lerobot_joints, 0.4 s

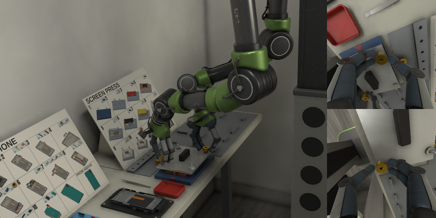R joints -37 -4 81 30 -103 48, 278 -6 868, 0 0 -100, 98 -20 0, 29, tips 0 -24 146, 12 23 146, -12 23 146. L joints -16 -15 91 13 -37 160, 391 120 867, 0 0 -100, 88 -47 0, 28, tips 0 23 145, 12 -22 146, -12 -22 146. Torso joints 843. Base. Camera -354 1346 1599, 47 -80 -36, -87 -48 -8
{"right_j1.pos": -36.9, "right_j2.pos": -4.5, "right_j3.pos": 80.9, "right_j4.pos": 29.6, "right_j5.pos": -103.3, "right_j6.pos": 48.4, "right_grip.pos": 23, "right_thumb_x.pos": 0.0, "right_thumb_y.pos": -23.8, "right_thumb_z.pos": 145.6, "right_index_x.pos": 11.5, "right_index_y.pos": 22.7, "right_index_z.pos": 146.3, "right_middle_x.pos": -11.5, "right_middle_y.pos": 22.8, "right_middle_z.pos": 146.3, "left_j1.pos": -15.6, "left_j2.pos": -15.5, "left_j3.pos": 90.8, "left_j4.pos": 12.9, "left_j5.pos": -36.9, "left_j6.pos": 159.9, "left_grip.pos": 22, "left_thumb_x.pos": 0.0, "left_thumb_y.pos": 23.1, "left_thumb_z.pos": 145.3, "left_index_x.pos": 11.5, "left_index_y.pos": -21.8, "left_index_z.pos": 146.4, "left_middle_x.pos": -11.5, "left_middle_y.pos": -21.9, "left_middle_z.pos": 146.4, "t1.pos": 843.0, "forward.pos": 0.0, "left.pos": 0.0, "turn_left.pos": 0.0}

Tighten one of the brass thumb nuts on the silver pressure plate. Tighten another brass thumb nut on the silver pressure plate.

{"right_j1.pos": -37.2, "right_j2.pos": -3.9, "right_j3.pos": 80.4, "right_j4.pos": 28.7, "right_j5.pos": -104.3, "right_j6.pos": 46.8, "right_grip.pos": 23, "right_thumb_x.pos": 0.0, "right_thumb_y.pos": -22.8, "right_thumb_z.pos": 145.7, "right_index_x.pos": 11.5, "right_index_y.pos": 22.1, "right_index_z.pos": 146.3, "right_middle_x.pos": -11.5, "right_middle_y.pos": 22.4, "right_middle_z.pos": 146.2, "left_j1.pos": -16.2, "left_j2.pos": -15.6, "left_j3.pos": 91.0, "left_j4.pos": 10.4, "left_j5.pos": -36.2, "left_j6.pos": 164.1, "left_grip.pos": 24, "left_thumb_x.pos": 0.0, "left_thumb_y.pos": 23.5, "left_thumb_z.pos": 145.3, "left_index_x.pos": 11.5, "left_index_y.pos": -22.1, "left_index_z.pos": 146.5, "left_middle_x.pos": -11.5, "left_middle_y.pos": -22.4, "left_middle_z.pos": 146.6, "t1.pos": 842.9, "forward.pos": -0.2, "left.pos": 0.0, "turn_left.pos": 0.0}
